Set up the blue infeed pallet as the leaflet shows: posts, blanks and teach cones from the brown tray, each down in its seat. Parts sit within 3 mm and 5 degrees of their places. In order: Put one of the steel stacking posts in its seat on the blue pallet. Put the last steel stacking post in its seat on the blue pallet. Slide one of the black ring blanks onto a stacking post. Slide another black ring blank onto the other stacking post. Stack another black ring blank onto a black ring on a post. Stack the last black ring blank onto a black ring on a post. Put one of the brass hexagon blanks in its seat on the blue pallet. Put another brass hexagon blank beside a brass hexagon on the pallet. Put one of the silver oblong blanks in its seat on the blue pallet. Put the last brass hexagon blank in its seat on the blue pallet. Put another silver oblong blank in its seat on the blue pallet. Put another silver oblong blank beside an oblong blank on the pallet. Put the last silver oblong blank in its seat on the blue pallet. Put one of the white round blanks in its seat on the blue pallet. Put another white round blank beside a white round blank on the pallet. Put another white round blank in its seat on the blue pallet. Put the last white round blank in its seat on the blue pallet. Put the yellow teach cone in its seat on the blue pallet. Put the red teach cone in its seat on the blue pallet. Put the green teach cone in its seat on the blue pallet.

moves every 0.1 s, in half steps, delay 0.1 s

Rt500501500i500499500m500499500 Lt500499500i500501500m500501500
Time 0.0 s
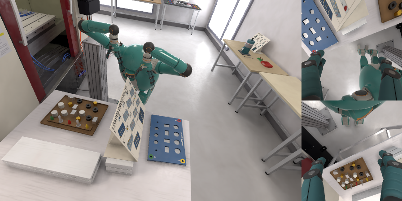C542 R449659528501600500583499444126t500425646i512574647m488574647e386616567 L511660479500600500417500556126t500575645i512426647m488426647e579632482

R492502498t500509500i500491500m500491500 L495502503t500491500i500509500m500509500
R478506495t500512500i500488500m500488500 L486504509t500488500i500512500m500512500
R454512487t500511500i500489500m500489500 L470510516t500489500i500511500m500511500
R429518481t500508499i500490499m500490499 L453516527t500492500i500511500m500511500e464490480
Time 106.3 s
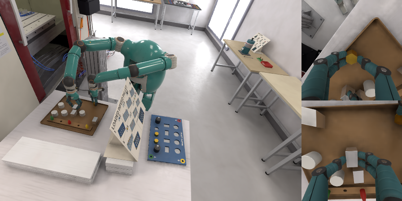C542 R385732463500600500599500485025t500479646i512521647m488521646e386641531 L419733479500600500549500413023t500521646i512480647m488481647e490652489

Rt500515494i500487495m500488496 Lt500484494i500511496m500510496
Ri500487496 L500500500i500512496m500511497
Lm500510497
Ri500488496m500489497
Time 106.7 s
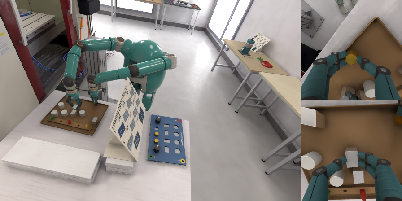C542 R385732463500600501599500485023t500480645i512520646m488520646e386641531 L419733479500600500549500413020t500519645i512481647m488483646e490652489

hold
hold
L498500501
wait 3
R500486500 L500486500
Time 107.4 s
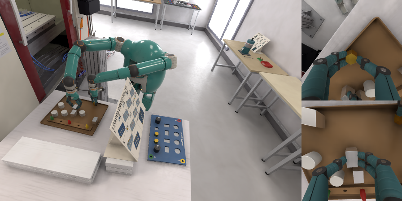C542 R385732463500600501599500485023t500480645i512520646m488520646e386641531 L419733479500600500549500413020t500519645i512481647m488483646e490652489

R500466500 L500468500
R500436500 L499438498
R504414502500502500500e496448517 L503416501
R524404504500506500500e500440519 L510404515502502499500
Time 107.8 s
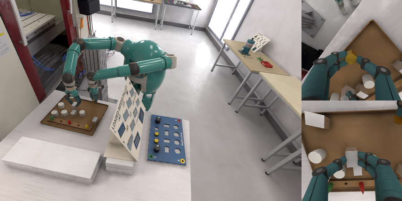C542 R385723463500600500599500485023t500480645i512520646m488520646e385638532 L419723479500600500549500413020t500518645i512481647m488483646e491647488

R546412509500510500500e502444518 L520408535502504499500
R571432514500516500500e504450514 L532428558500506500500
R589456517502520499500e509460504 L544450577499508498500
R597466519500522500500e513464499 L547462586501510497500
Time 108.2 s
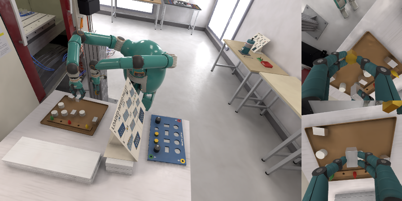C542 R399705466500600500597500474023t500480645i512520646m488520646e386623536 L426705491500600499545500411020t500518645i512481647m488483646e497627482

R602466519500522500500e517464494 L548464588502510499500
R602470519502524499500e520468487 L549470589502510499500
R601472517502524499500e524472482 L548470588502510499500
R598468516500522500500e529468482 L546468584502510499500
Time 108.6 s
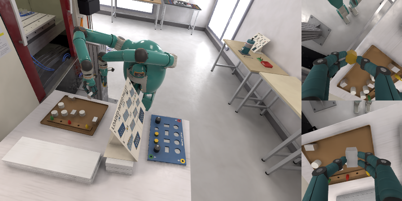C542 R419699469500600500591500460023t500480645i512520646m488520646e389618535 L435699508500600500539500408020t500518645i512481647m488483646e500618482

R591470516500520500500e530470481 L543470579502510499500
R571484514502516499500e523484481 L534480561502508499500
R543488508501510497500e515486490 L522484538
R521494503501506497500e507492496 L509494518502502499500i500513495m500509497
